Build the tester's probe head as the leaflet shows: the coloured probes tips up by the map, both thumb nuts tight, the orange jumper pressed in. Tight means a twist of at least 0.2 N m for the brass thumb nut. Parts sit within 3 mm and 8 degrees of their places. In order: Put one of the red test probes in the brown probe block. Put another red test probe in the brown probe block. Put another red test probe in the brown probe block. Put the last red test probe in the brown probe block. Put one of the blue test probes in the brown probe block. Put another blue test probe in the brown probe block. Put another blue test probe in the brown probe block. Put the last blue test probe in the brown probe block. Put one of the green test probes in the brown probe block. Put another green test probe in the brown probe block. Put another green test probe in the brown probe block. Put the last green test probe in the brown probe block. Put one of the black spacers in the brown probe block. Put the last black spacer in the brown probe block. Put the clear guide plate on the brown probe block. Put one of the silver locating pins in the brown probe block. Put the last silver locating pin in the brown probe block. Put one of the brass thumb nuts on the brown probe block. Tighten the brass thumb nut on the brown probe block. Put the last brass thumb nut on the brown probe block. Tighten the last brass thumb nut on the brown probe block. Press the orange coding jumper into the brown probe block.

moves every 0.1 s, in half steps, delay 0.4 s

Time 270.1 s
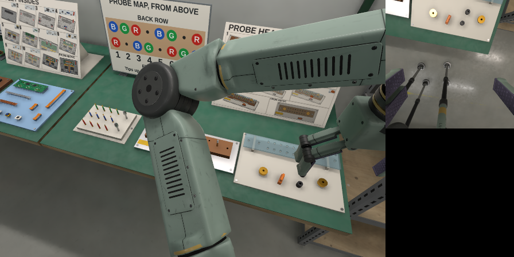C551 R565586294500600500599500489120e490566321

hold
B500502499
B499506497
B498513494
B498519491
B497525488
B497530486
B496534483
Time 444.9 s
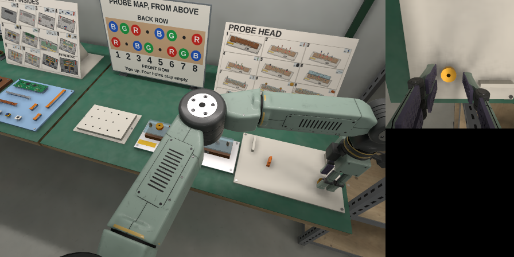C551 R596644318500600500529500596040e506585324

hold
hold
hold
hold
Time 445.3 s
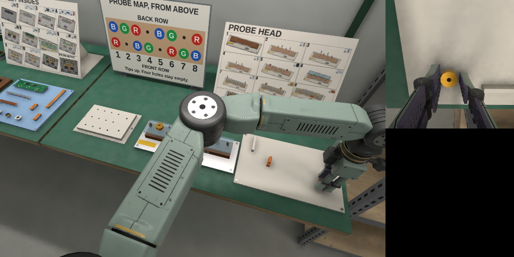C551 R596646318500600500529500596024e506586324

R500496500
R500482500
R496466503
R476460511500496500500
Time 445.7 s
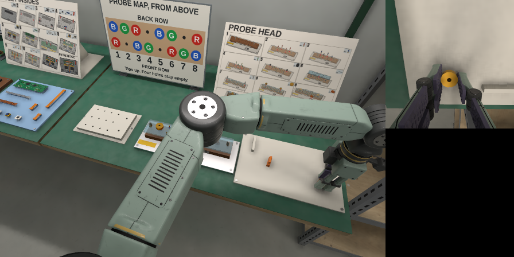C551 R596646318500600500529500596023e506586324

R449464521500492500500
R427472530500488500500
R415480534498486500500
R410484537498484500500
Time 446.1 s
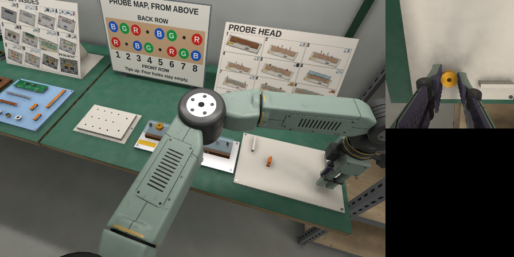C551 R594640319500600500528500596023e504583324

R410484537498484500500
R410484537498484502500e412496510
R408484538500484502500e413498506
R408484538500484502500
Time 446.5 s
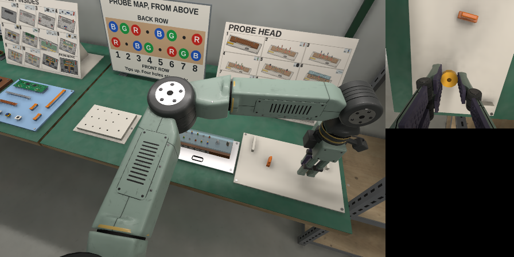C551 R577635326501600500518499598023e486580329

R408482538498484502500
R409484535498486500500
R408488538500484500500
R410492537500484502500
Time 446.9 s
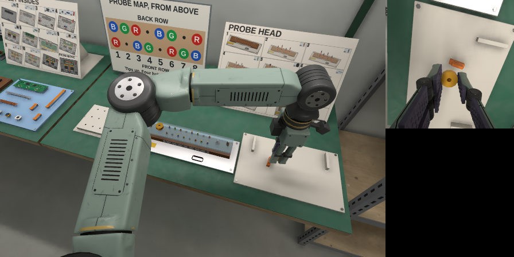C551 R556632334501600501506499600023e466579331

R412496537498484502500
R415500534498486500500
R429504529500488500500
R455512520500492502500
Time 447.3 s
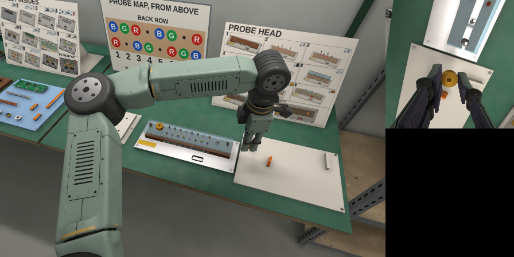C551 R537629342501600500494500600023e448578328

R478520511500496502500
R493516504
hold
hold
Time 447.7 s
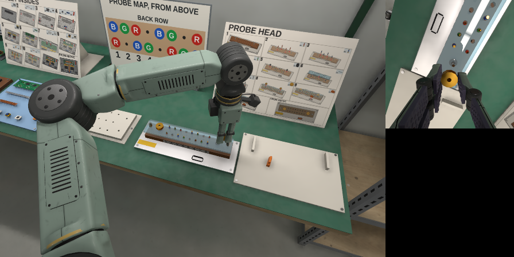C551 R521630349501600500485500599023e435579324

R500500500
R500502500
R500504500
R500506500
R500508500
R500508500
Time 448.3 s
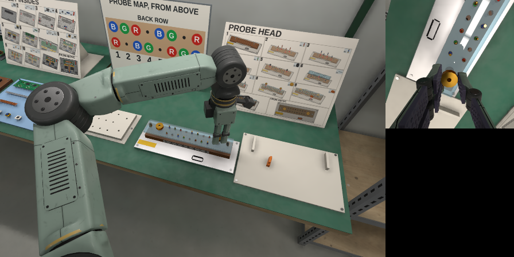C551 R520632349500600500485500599023e434580324

R500508500
R500508500
R500506500
R500504500
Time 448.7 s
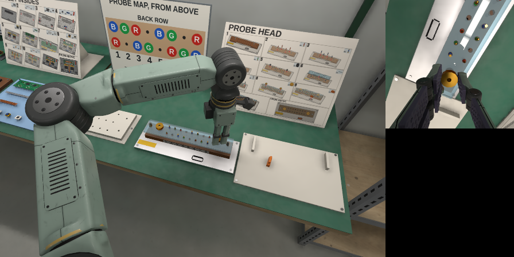C551 R520634349500600500485500599023e434580324

hold
hold
R500500500
hold
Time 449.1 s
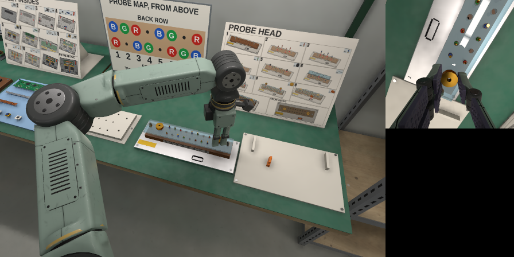C551 R520635349500600500485500599023e434581324

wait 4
R500500500500546500504
R500502500500592500500
R500502500500608500500
R500502500500610500500
R500502500500610500500
R500502500500608500500
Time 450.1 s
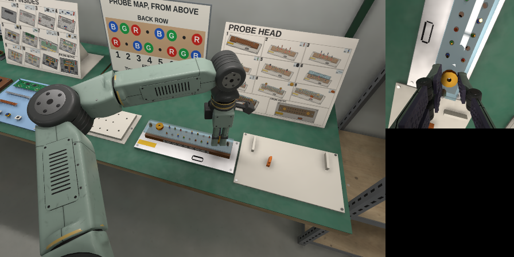C551 R520635349500600500518500598024e434583324

R500500500500612500500
R498500500500610500500
R498500500500612500500
R498500500502608500500e495490497
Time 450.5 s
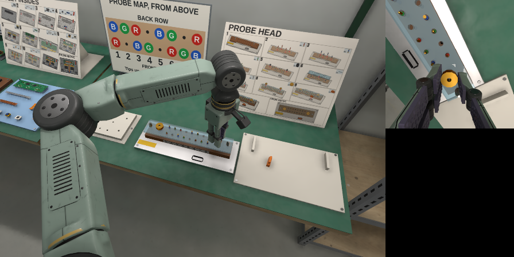C551 R521635349500600500585500553024e434586325

R498500500502610500500
R498500500500610502500
R498500500500610502500
R498500502500596500515
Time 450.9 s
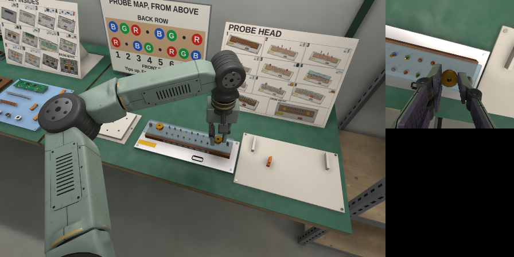C551 R521635349501600500597499474024e434588325

R498496502502518500506
R498492500500436500500
R500494498500396500500
R500498500500390500500
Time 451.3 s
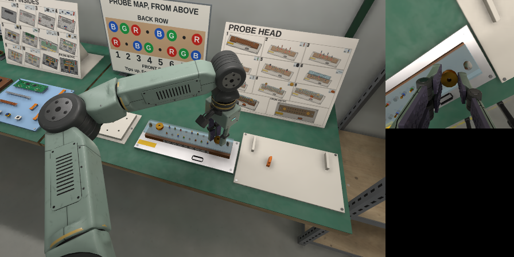C551 R521635349500600500550499413026e435589326

R500500502500390500500
R500500500500388500500
R500502500500388500500
R500502500500392500500
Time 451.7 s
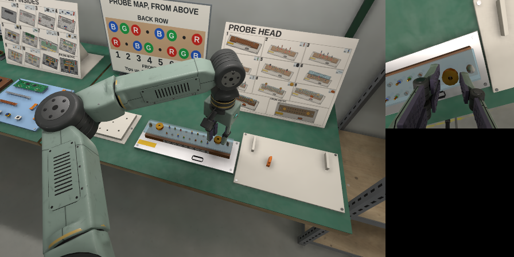C551 R520634349500600500591500458030e434586325

R500504500500392500500
R500504500500392498500
R500504500500388498500
R500502500500388500500
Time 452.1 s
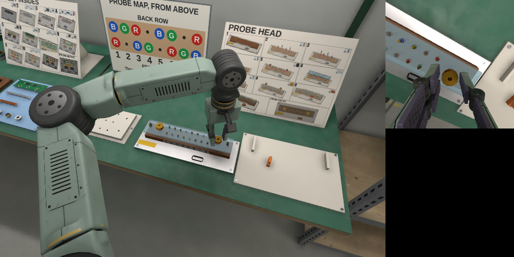C551 R520634349500600500592500540030e434582324

R500500500500390500500
R500500500500406500488
R500500500500482500500
R500500500500564500500
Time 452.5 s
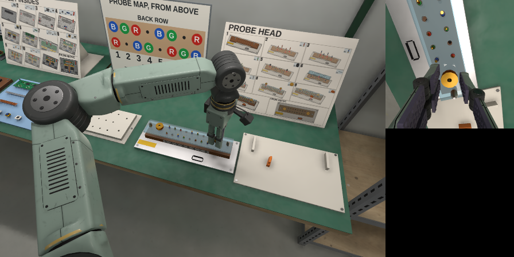C551 R520635349500600500533500594030e434577323

R500500500500602500500
R500500500500610500500
R500500500500610500493
R500500500500610500504
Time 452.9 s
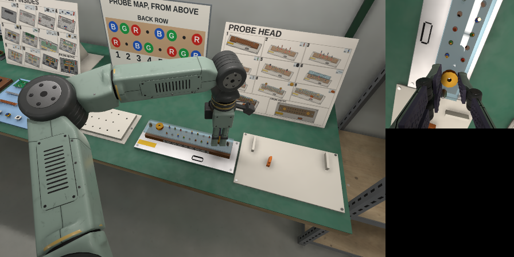C551 R520635349500600500518500598024e434576323

R500500500500612500500
R498500500500608500500
R498500500500608500500
R498500500500610502500
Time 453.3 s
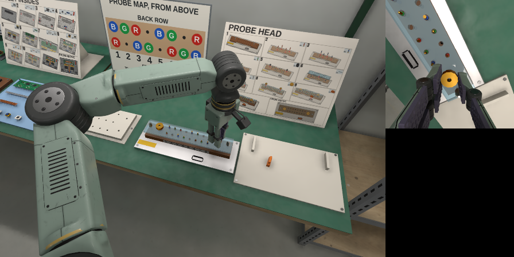C551 R521635349500600500585500553023e434581324

R498500500500612502500
R498500500500612500500
R498500500500608500500
R498498502500594502514
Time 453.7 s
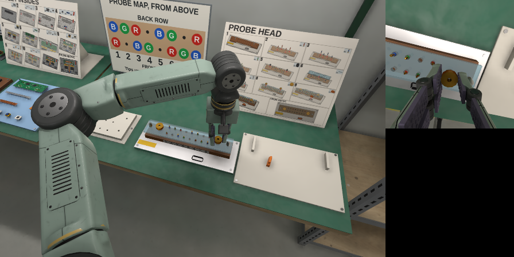C551 R521635349500600500597500475024e434585325

R498494502500520502506
R498492502500436500500
R500494500500396500500
R500498500500388500500
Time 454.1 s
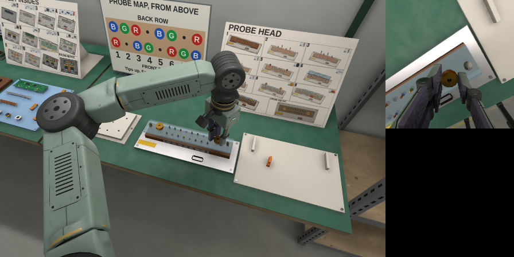C551 R521635349500600500550500413024e434588325

R500500498500390500500
R500500498500390500500
R500500500500390500500
R500504500500390500500
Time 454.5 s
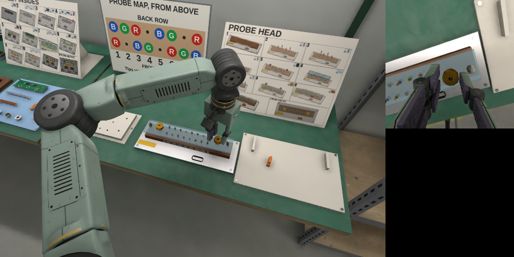C551 R520634349500600500591500459030e434585325

R500504500500388500500
R500504500500390500500
R500504502500392500500
R500502500500390498500e499488496
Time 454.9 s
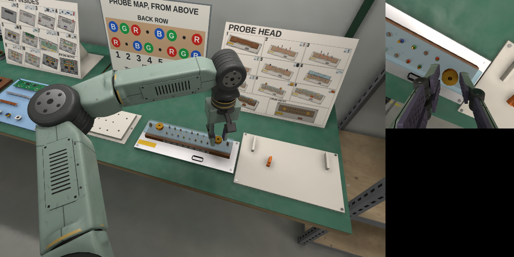C551 R520634349500600500592500539030e434580324

R500500500500388498500
R500500500502398500500
R500500500500436500500
R500500500500478500500
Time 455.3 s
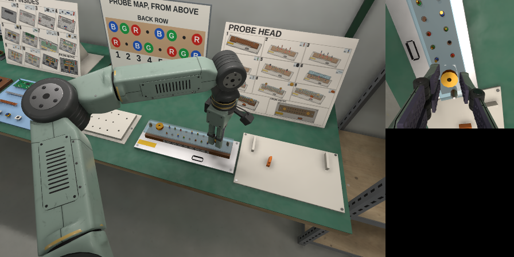C551 R520635349500600500533500595030e434576323

hold
hold
R500500500500548500488
R500500500500592500500
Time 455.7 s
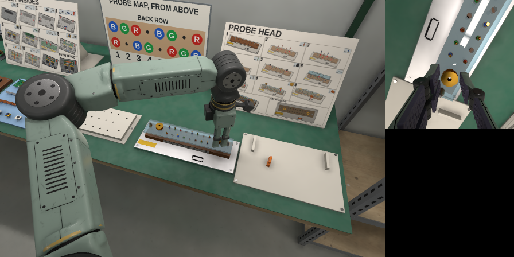C551 R520635349500600500484500599030e434573322

R500500500500610500500
R500500500500610500500
R500500500500610500500
R500500500500610500500
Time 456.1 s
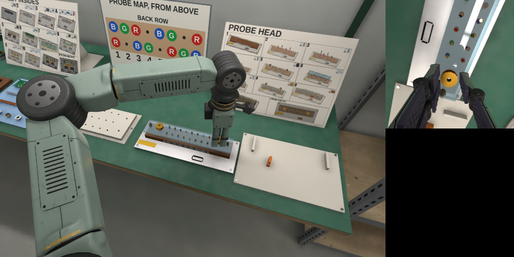C551 R520635349500600500518500598030e434576323

R500500500500608502500
R500500500500610502500
R500500498500610500500
R500500498500610500493
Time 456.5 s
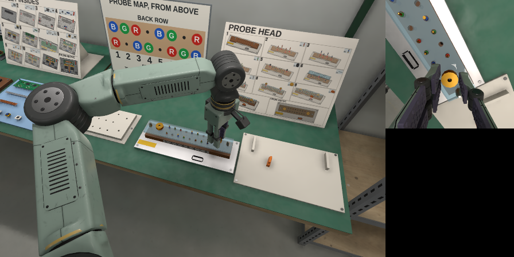C551 R520635349501600500585500553024e434581324

R498500498500610500504
R498500500500612500500
R498500500500610502500
R498500500500594502514
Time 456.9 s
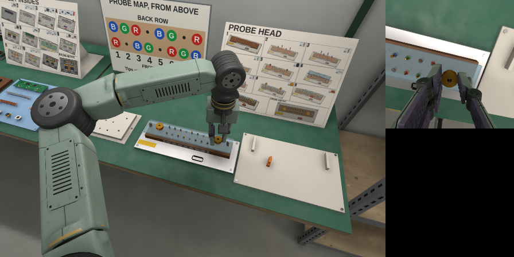C551 R521635349500600500597500474023e434585325

R498496500500518502506
R500492500500436500500
R500494500500396500500
R500498500500388500500
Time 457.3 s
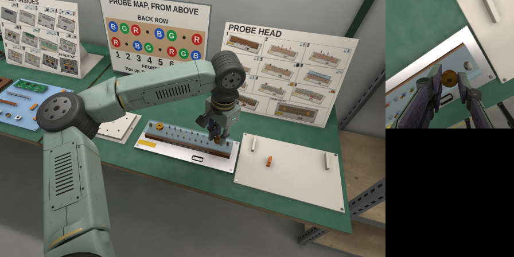C551 R520635349500600500549500413027e434588325

R500500500500388500500
R500500500500392500500
R500500500500390500500
R500502500500390498500
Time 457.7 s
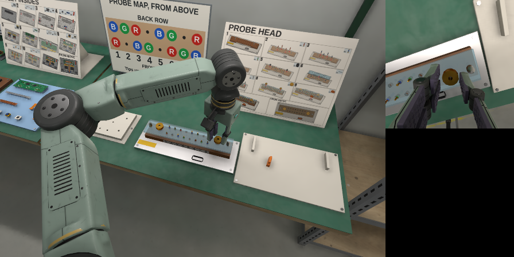C551 R520634349500600500591500459030e434584325

R500504500500392498500
R500506500500390500500
R500504500500388500500
R500502500500390500500e499484496
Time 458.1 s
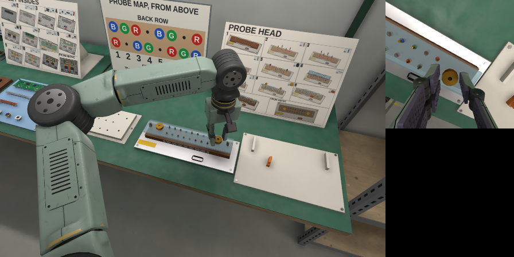C551 R520634349500600500592500539030e434580324

R500500500500392500500
R500500500500406500488
R500500500500482500500
R500500500500564500500
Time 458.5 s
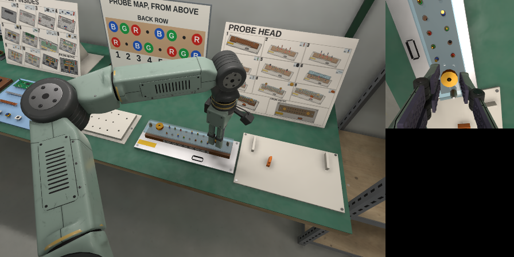C551 R520635349500600500533500594030e434576323

R500500500500602500500
R500500502500610500500
R498500502500612500500
R498500502500610500493
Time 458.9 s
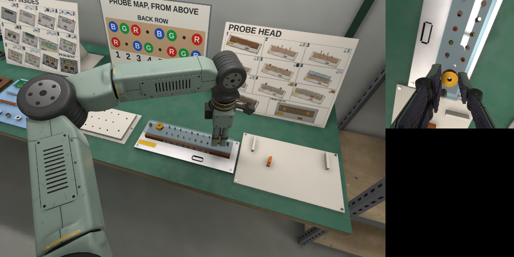C551 R520635349500600500518500598024e434575323

R500500502500610500504
R500500502500610500500
R500500502500610500500
R500500502500608500500
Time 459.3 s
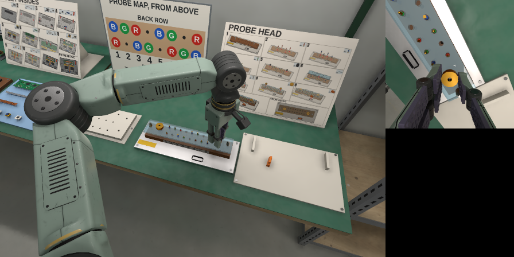C551 R520635349500600500585500553024e434580324

R498500502500610500500
R498500502500612500500
R500500502502612500500
R500498502502592500515
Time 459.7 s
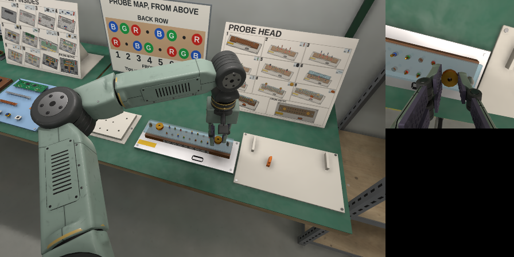C551 R520635349500600500597500474024e434585325

R500494502500518500506
R498492500500436500500
R500494498500398500500
R500498500500392500500
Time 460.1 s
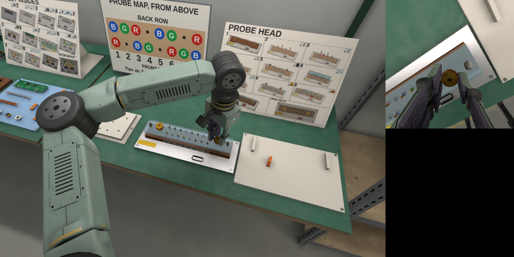C551 R521635349500600500550500413024e434588325

R500500500500392500500
R500500500500388500500
R500500500500392500500
R500504500500392500500
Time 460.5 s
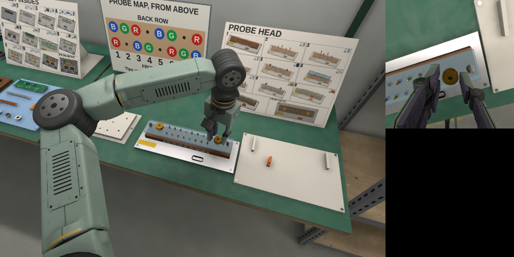C551 R520634349500600500591500458030e434584325

R500504500500390498500e497490496
R500504500500388498500
R500504500500390500500
R500502500500390500500
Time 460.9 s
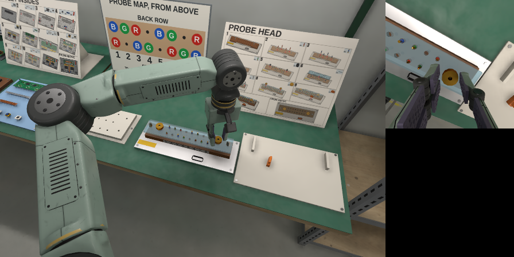C551 R520634349500600500592500539030e434580324

R500500500500390500500
R500500500500396500500
R500500500500436500500
R500500500500478500500
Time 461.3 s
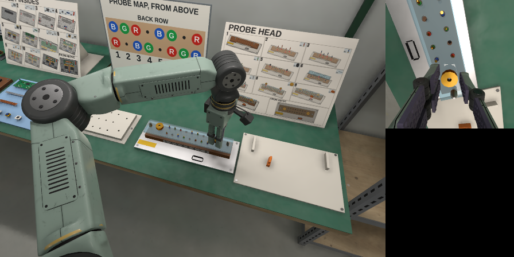C551 R520635349500600500534500594030e434576323

hold
hold
R500500500500546500488
R500500500500592500500
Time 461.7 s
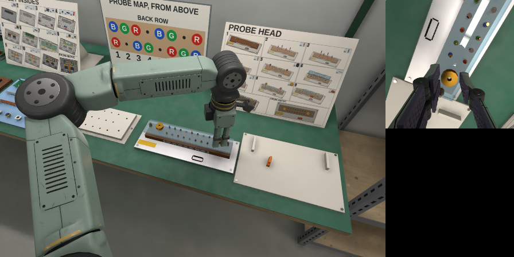C551 R520635349500600500484500599030e434573322

R500500500500610500500
R500500500500608500500
R500500502500610500500
R500500502500610500500
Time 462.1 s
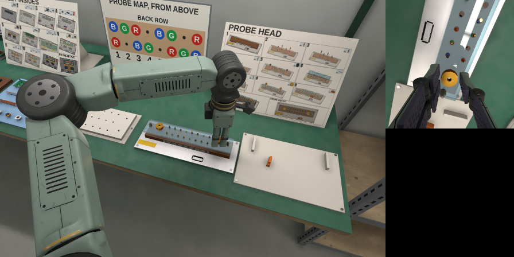C551 R520635349500600500519500598026e434575323

R500500502500612500493
R500500502502608500504
R500500502502610500500
R500500502500612500500
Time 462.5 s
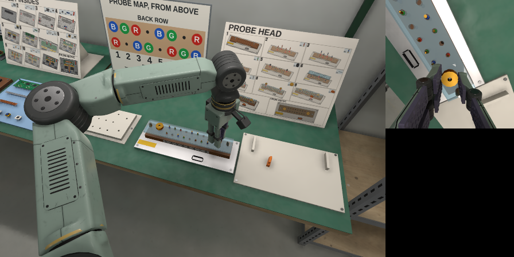C551 R520635349500600500585500553024e434580324

R500500502500608500500
R500500502500612500500
R500500502500610500500
R498498502502596500515
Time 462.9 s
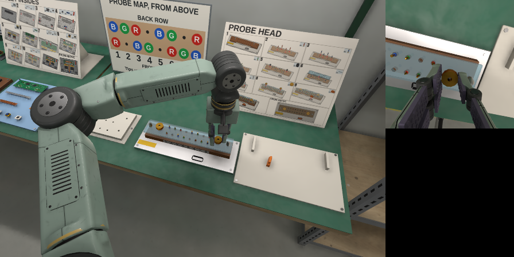C551 R520635349500600500597500474024e434584325

R498494502502518500506
R498492500500436500500
R502496498500398500500
R502498500500388500500
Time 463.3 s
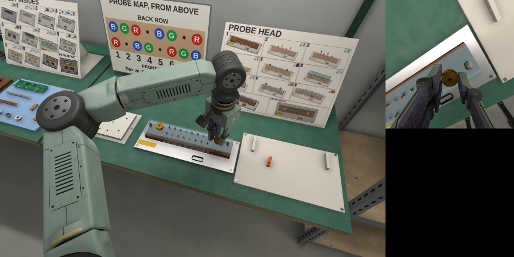C551 R521635349500600500549500413026e434588325

R500500500500388498500
R500500500500390498500
R500502500500392500500
R500502500500390500500
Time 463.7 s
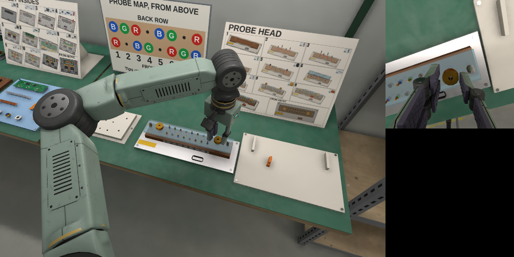C551 R520634349500600500591501459030e434584325

R500502500500390498500
R500504500500388498500
R500504500500390500500e499486496
R500502500500392500500
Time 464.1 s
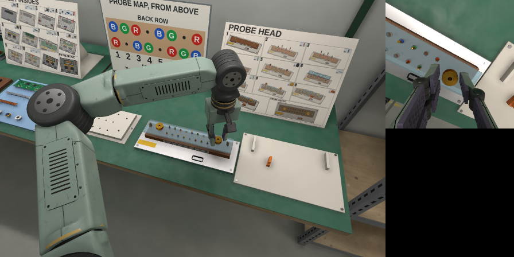C551 R521634349500600500592500539030e434580324

R500502500500390500500
R498500500500404500488
R500500500500480500500
R500500500500564500500
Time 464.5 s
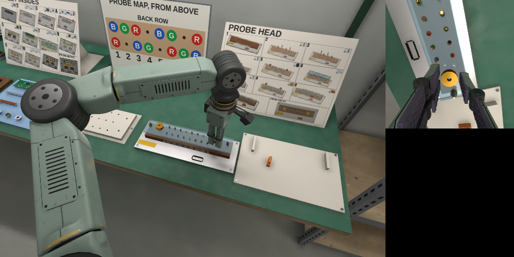C551 R521635349500600500534500594030e434576323

R500500500500604500500
R498500500500612500500
R498500500500612500493
R498500500500608500504
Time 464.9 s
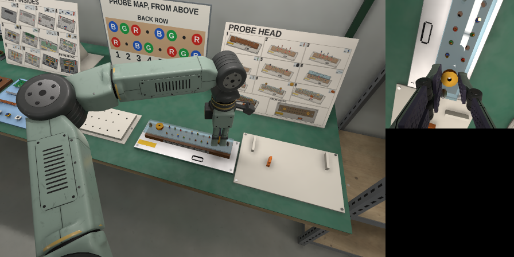C551 R521635349500600500517500599024e434575323

R498500500500608500500
R498500500500608502500
R498500502500610502500
R498500502500610500500
